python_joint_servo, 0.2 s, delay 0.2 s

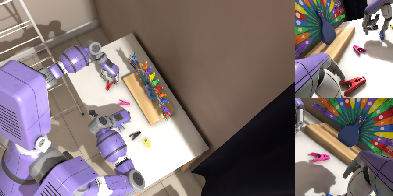R joints 60 26 -73 115 -6 -96 85, 441 -44 32, 11 -3 -99, 97 -23 11, 27, tips 14 19 124, 15 76 125, 6 44 74, -10 40 66. L joints 70 22 -28 52 74 -81 -61, 554 165 15, -24 -10 -97, -39 92 0, 28, tips 15 -17 124, 15 -77 125, 6 -44 74, -10 -40 66. Torso joints 401. Base. Camera 163 -423 1462, 29 24 -93, 68 -73 3
right.servo_j([1.055, 0.461, -1.281, 2.007, -0.097, -1.671, 1.485])
right.gripper.move(0.027)
right.move_thumb(0.014, 0.019, 0.124)
right.move_index(0.015, 0.076, 0.125)
right.move_middle(0.006, 0.044, 0.074)
right.move_ring(-0.010, 0.040, 0.066)
left.servo_j([1.230, 0.392, -0.482, 0.905, 1.283, -1.411, -1.059])
left.gripper.move(0.028)
left.move_thumb(0.015, -0.017, 0.124)
left.move_index(0.015, -0.077, 0.125)
left.move_middle(0.006, -0.044, 0.074)
left.move_ring(-0.010, -0.040, 0.066)
torso.move(0.401)
base.move(0.000, 0.000, 0.000)

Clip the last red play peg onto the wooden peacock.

right.servo_j([1.086, 0.338, -1.303, 1.892, -0.110, -1.683, 1.490])
right.gripper.move(0.029)
right.move_thumb(0.018, 0.016, 0.125)
right.move_index(0.015, 0.077, 0.125)
right.move_ring(-0.010, 0.040, 0.065)
left.servo_j([1.231, 0.390, -0.481, 0.895, 1.285, -1.410, -1.066])
left.move_thumb(0.014, -0.017, 0.125)
